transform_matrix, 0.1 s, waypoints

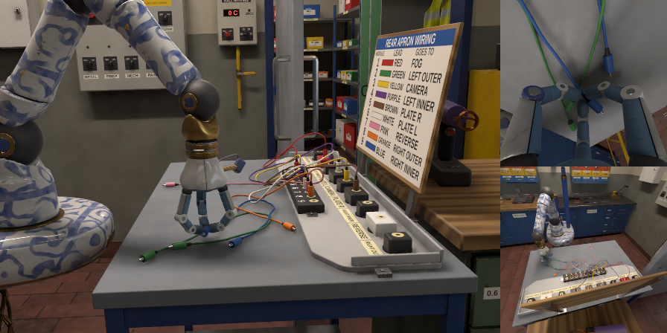R 451 -112 881, -1 1 -100, 18 -98 -1, 10, tips 0 -13 132, 12 5 133, -12 6 133. Base. Camera 512 -970 1203, 3 97 -22, 100 -4 -3
matrix: 0.984 0.180 -0.007 0.451 0.180 -0.984 0.006 -0.112 -0.006 -0.007 -1.000 0.881; gripper: 0.010; thumb: 0.000 -0.013 0.132; index: 0.012 0.005 0.133; middle: -0.012 0.006 0.133
base: 0.000 0.000 0.000

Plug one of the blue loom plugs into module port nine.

matrix: 0.984 0.180 -0.007 0.451 0.180 -0.984 0.006 -0.112 -0.006 -0.007 -1.000 0.886; gripper: 0.000; thumb: 0.000 -0.009 0.129; index: 0.002 0.001 0.127; middle: -0.003 0.002 0.127
base: 0.000 0.001 0.000
